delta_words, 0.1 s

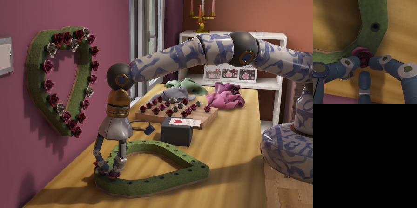R -114 448 973, -10 99 0, -44 -5 -90, 15, tips 0 -16 146, 13 7 146, -14 7 146. Base. Camera 529, 0 27 96, 100 -1 0

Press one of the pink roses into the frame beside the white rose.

R down 16 away 1 tipaway 0 close 15t500506499i493496498m507497498 B500500500
